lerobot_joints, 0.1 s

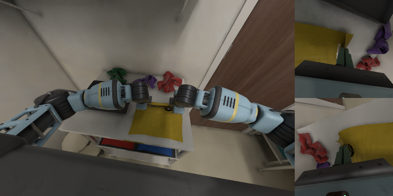R joints 94 29 -85 107 46 -85 -11, 533 -97 52, 44 -1 -90, -90 1 -44, 2. L joints 89 26 -80 105 42 -88 -14, 535 80 46, 45 0 -89, 89 -1 45, 2. Torso joints 431. Base. Head 8 50. Camera 177 11 517, 64 9 -76, 15 -99 0
{"right_j1.pos": 94.0, "right_j2.pos": 29.4, "right_j3.pos": -84.7, "right_j4.pos": 107.3, "right_j5.pos": 46.3, "right_j6.pos": -85.2, "right_j7.pos": -11.3, "right_grip.pos": 2, "left_j1.pos": 89.3, "left_j2.pos": 26.1, "left_j3.pos": -80.0, "left_j4.pos": 105.4, "left_j5.pos": 42.3, "left_j6.pos": -88.1, "left_j7.pos": -14.4, "left_grip.pos": 2, "t1.pos": 430.9, "forward.pos": 0.0, "left.pos": 0.0, "turn_left.pos": 0.0, "pan.pos": 8.4, "tilt.pos": 49.6}

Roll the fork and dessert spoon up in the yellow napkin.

{"right_j1.pos": 94.0, "right_j2.pos": 29.3, "right_j3.pos": -85.0, "right_j4.pos": 107.8, "right_j5.pos": 45.5, "right_j6.pos": -85.6, "right_j7.pos": -10.9, "right_grip.pos": 5, "left_j1.pos": 89.2, "left_j2.pos": 26.2, "left_j3.pos": -80.2, "left_j4.pos": 105.9, "left_j5.pos": 41.7, "left_j6.pos": -88.2, "left_j7.pos": -14.0, "left_grip.pos": 3, "t1.pos": 430.9, "forward.pos": 0.0, "left.pos": -0.1, "turn_left.pos": 0.0, "pan.pos": 8.4, "tilt.pos": 49.6}
